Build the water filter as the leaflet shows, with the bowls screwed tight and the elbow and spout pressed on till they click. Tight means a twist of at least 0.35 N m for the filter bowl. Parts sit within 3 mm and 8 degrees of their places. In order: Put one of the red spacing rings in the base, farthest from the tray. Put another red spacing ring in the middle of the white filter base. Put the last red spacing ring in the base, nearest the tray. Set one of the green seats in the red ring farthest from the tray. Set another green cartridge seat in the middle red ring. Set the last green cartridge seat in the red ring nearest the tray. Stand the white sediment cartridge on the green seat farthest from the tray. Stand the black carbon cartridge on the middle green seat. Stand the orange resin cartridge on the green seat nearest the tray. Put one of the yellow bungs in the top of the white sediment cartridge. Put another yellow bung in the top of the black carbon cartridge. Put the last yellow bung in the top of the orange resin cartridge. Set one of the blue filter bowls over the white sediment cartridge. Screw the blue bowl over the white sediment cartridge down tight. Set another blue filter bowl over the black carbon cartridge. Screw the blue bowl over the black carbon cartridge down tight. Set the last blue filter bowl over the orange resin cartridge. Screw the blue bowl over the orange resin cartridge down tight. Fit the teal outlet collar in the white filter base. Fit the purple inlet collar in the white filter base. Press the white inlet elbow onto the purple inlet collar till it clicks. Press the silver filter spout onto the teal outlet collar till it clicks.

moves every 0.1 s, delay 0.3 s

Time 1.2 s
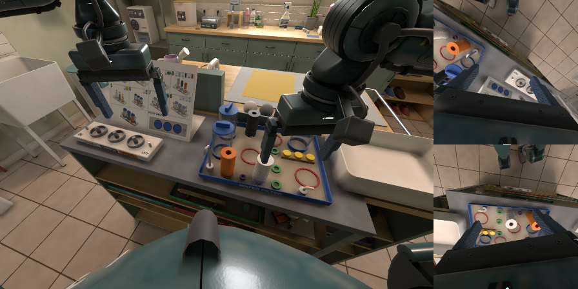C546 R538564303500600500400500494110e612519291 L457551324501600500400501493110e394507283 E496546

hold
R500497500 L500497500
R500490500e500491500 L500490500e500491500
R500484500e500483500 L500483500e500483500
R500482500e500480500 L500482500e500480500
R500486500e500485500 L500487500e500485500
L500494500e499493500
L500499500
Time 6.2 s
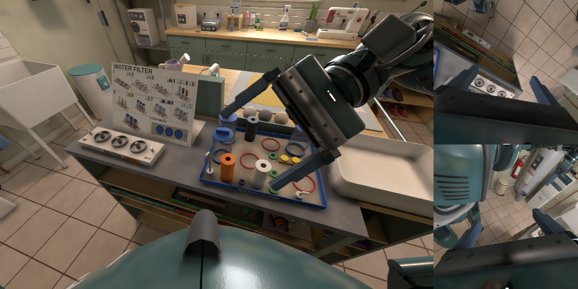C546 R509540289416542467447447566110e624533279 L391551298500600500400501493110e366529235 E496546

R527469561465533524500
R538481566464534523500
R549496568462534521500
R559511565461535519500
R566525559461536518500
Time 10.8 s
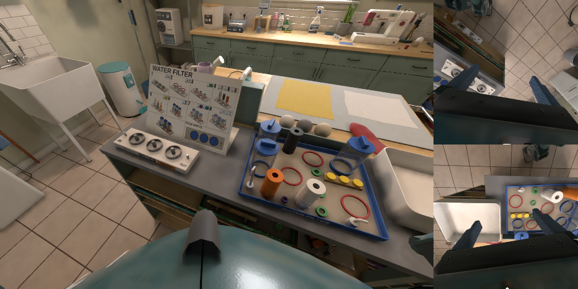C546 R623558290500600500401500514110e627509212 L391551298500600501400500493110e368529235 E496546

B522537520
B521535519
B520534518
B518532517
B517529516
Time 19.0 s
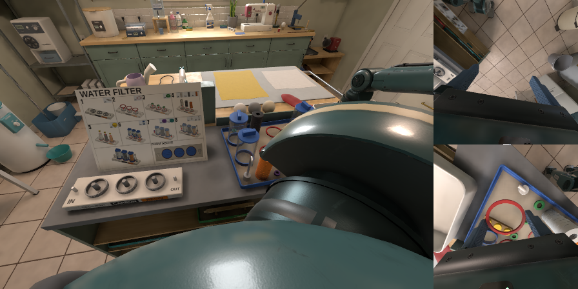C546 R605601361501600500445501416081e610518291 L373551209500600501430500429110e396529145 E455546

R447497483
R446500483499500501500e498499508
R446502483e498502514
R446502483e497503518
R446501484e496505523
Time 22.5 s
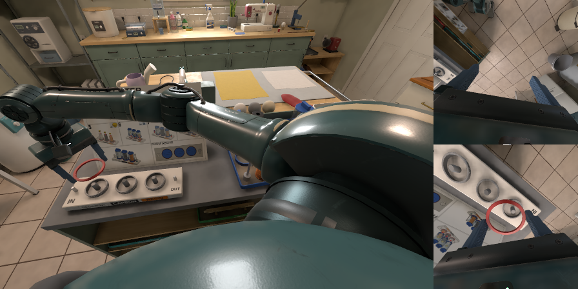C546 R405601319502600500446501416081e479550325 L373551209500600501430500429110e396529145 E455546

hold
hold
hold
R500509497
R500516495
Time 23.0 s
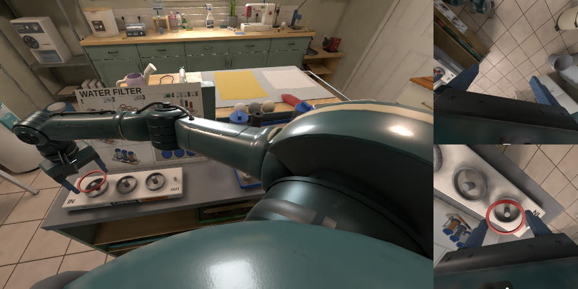C546 R400615319500600500446500416081e475555318 L373551209500600501430500429110e396529145 E455546

R501514496
R501507499
R500505500
R500507500
R500509500
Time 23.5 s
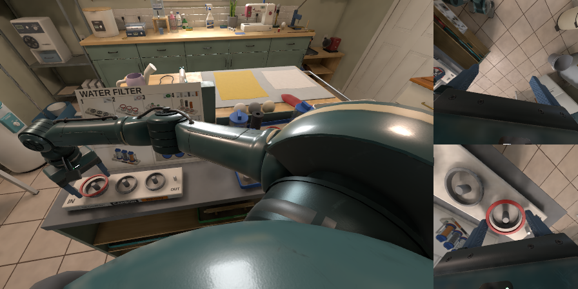C546 R400619317500600499446500416081e475558317 L373551209500600501430501429110e396529145 E455546

R500510501
R500507500
hold
hold
R500500500500500500510
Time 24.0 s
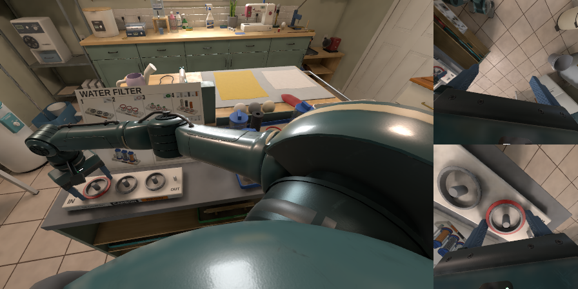C546 R400624318500600499446500416081e475560316 L373551209500600501430500429110e396529145 E455546

R500500500500500500509
hold
hold
hold
R500496500
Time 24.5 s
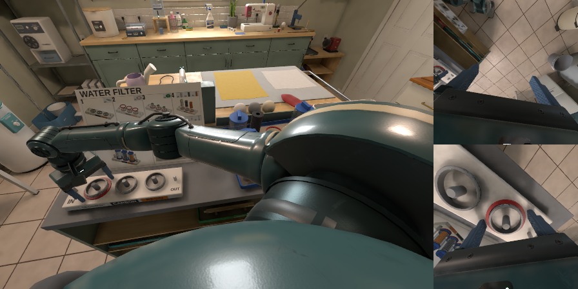C546 R400624318500600500446500416090e475560315 L373551209500600501430500429110e396529145 E455546

R500491500
R500482500
R502473500
R509462503
R518455505500499500508e518483528
R529459508500497500500
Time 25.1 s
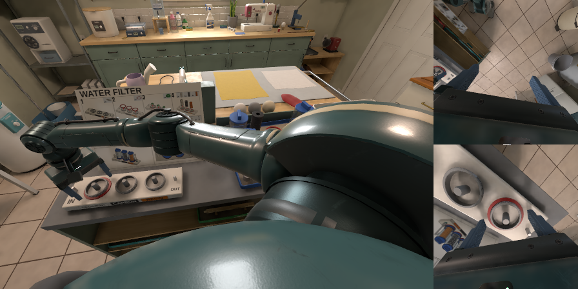C546 R400619317500600500446500416090e475558317 L373551209500600501430501429110e396529145 E455546

R539468511500497499500
R547480513500497499500
R551488515499496499500
R553495515499496499500
R553497515500496499500
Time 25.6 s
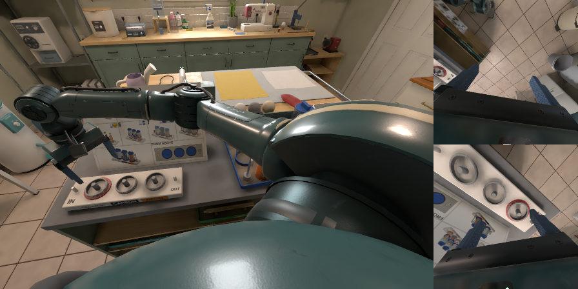C546 R414599322499600501449500414098e486552331 L373551209500600501430501429110e396530145 E455546

R554498515500496499500e550501521
R553498515499496499500e551500517
R553498515499496499500e552499513
R553498515500496499500e555497510
R553498515500496499500
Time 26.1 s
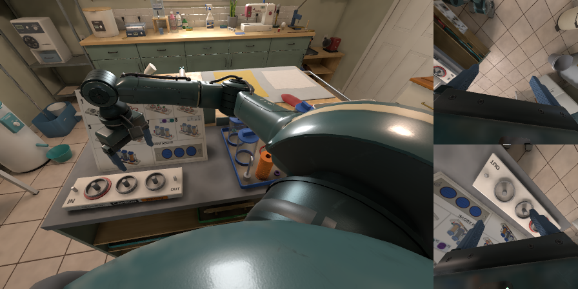C546 R443595330499600501455500411098e512554346 L373551209500600501430501429110e396529145 E455546

R553497515499496499500
R553497515499496499500
R552498515500496500500
R553498515500496500500
R553497515500496499500
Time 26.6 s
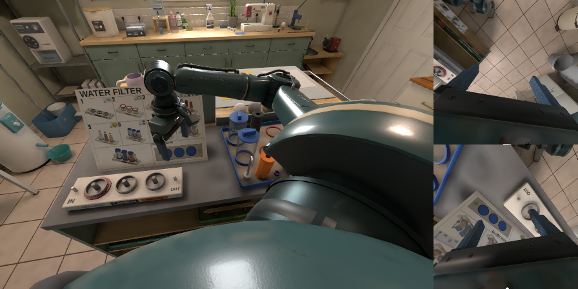C546 R471593339500600500462500408098e541552351 L373551209500600501430501429110e396529145 E455546

R552497515500497500500
R552497515500497500500
R552497515500496500500
R551497515500496500500
R552497515500496499500
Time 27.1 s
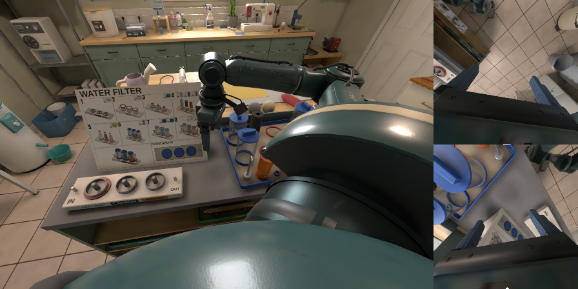C546 R500592347499600500468500405098e572546343 L373551209500600501430501429110e396529145 E455546

R552497516500497499500
R552497516500497500500
R551499515500496500500e526483465
R550506515500496500500e519488470
R548515514501497500500e514489474
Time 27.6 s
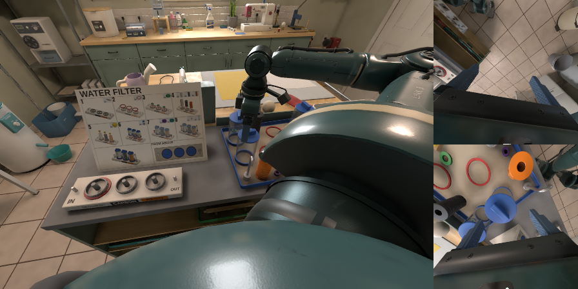C546 R531590356500600500476500403098e598530322 L373551209500600501430501429110e396529145 E455546

R540528512501497499500
R530540509
R518549506
R508551504
R502543501
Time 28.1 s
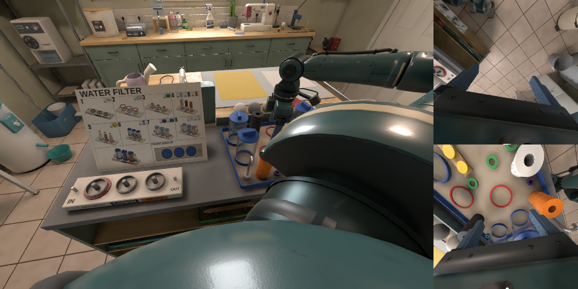C546 R552599363500600500482500402098e604526311 L373551209500600501430501429110e396529145 E455546

R500532500
R500517500
hold
hold
hold
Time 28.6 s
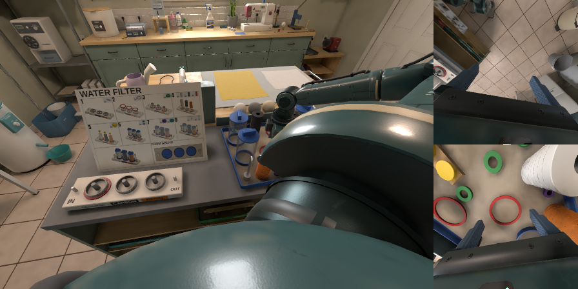C546 R556622364500600500482500402098e601528317 L373551209500600501430500429110e396529145 E455546

hold
R500505501
R500511502499499499500
R500517501
R500519501500500500500
R500514500
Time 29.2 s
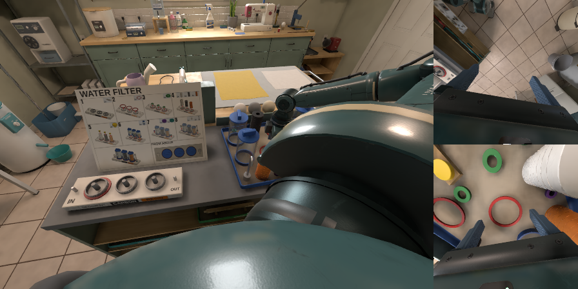C546 R556624364501600499483500402098e600529319 L373551209500600501430501429110e396529145 E455546

R500507500
hold
hold
R500500500500500500496
hold
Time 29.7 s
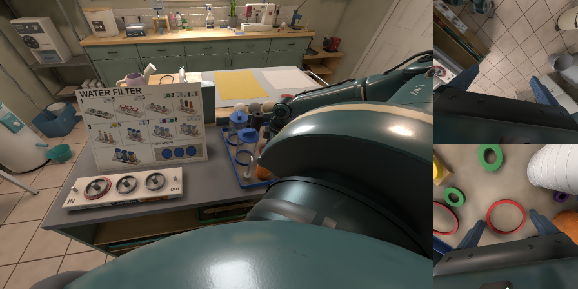C546 R556630364501600499483499402098e599531321 L373551209500600501430500429110e396529145 E455546

R500500500500500500496
R499500500500500500496
R499500500500500500496
R500500500500500500496
R500500500500500500496
R500500500500500500496
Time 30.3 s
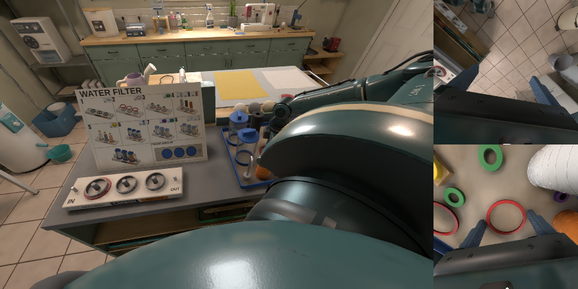C546 R556630364501600499483499402090e599531321 L373551209500600501430500429110e396529145 E455546

R500500500500500500496
R500500500500500500496
hold
R500500500500500500496
R500500500500500500505
hold
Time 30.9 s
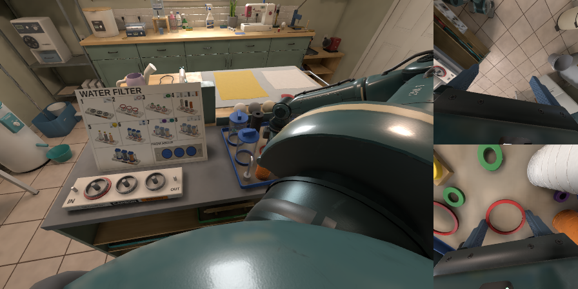C546 R556630364501600499483499402081e599531321 L373551209500600501430500429110e396529145 E455546

hold
R500487500
R500473499
R500459499e511493483
R500450499
R500446499
R498447498
R490448497
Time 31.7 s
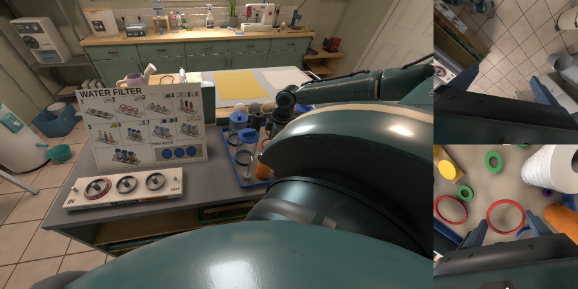C546 R556617364501600500482500402081e602528317 L373551209500600501430500429110e396530145 E455546

R481451494
R468463489499499500500
R457476486
R451490484
R448499484
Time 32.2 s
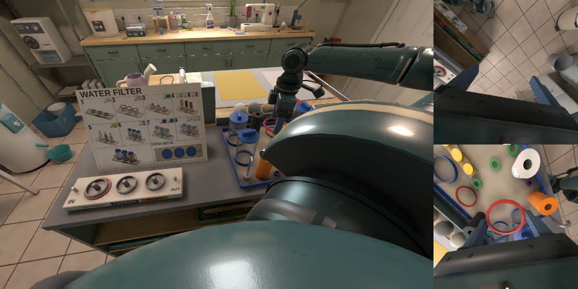C546 R548588362501600500483500402081e604526312 L373552209500600501430500429110e396530145 E455546

R447505483
R448506483
R448506483
R448506484
R448507483
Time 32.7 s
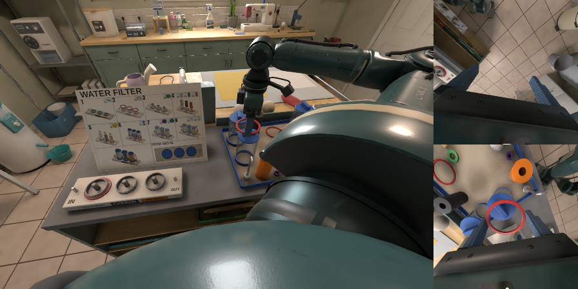C546 R523586353501600500483500401081e595533326 L373552209500600501430500429110e396530145 E455546

R449506483e452521527
R448506484e448517524
R448506484500500500500
R449506483
R448506483
